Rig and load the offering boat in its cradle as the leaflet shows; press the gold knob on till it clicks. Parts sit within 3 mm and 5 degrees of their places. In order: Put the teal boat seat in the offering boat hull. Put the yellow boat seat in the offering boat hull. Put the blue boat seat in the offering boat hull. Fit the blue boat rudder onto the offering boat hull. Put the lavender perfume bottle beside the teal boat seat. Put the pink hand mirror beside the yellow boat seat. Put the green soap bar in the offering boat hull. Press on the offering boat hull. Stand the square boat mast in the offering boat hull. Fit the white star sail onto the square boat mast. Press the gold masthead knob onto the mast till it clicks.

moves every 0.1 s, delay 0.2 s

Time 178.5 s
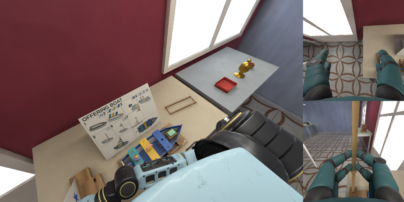C549 R439617230422517440439501579003t519492631i519511631m481510632r481491631e555619284 L359566236463589528578513561112t519566631i519434631m481434631r481566631e398554157

R530463554492500502500
R537470558493500502500
R541476559494500503500
R544481559495500502500
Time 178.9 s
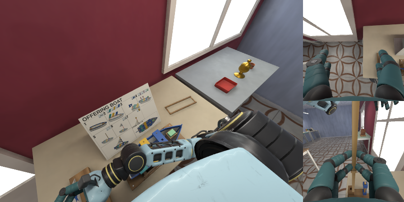C549 R446603245422511439439506579003t519492631i519511631m481510632r481491631e560616293 L359566236463589528578513561112t519566631i519434631m481434631r481566631e398554157

R546486559496500502500
R547489559
R549492558498500502500
R550494557
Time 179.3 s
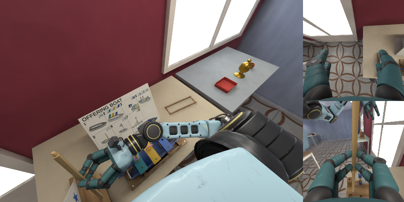C549 R459597264422507438439509579003t519492631i519511631m481510632r481491631e576605304 L359566236463589528578513561112t519566631i519434631m481434631r481566631e398554156

R552496556t499524486
R553498556500500501500
R554501554501500501500
R555504553502500500500
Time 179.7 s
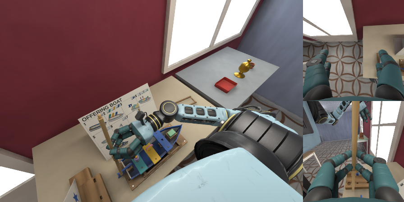C549 R475595282422506438439510579003t519492631i519511631m481510632r481491631e592592303 L359566236463589528578513561112t519566631i519434631m481434631r481566631e398554156

R556507552503500500500
R557510551504500500500
R558515548506500500500
R558521544506500499500e508497485
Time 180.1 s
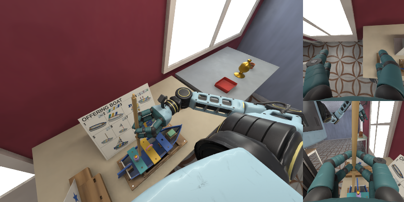C549 R493597300422508438439508579003t518492631i519511631m481510632r481491631e602581298 L359566236463589528578513561112t519566631i519434631m481434631r481566631e398554156

R556528535507500498500e506498487
R551534527507500498500e505499489
R540536516506500498500e503501492
R527535508505500499500e501502496
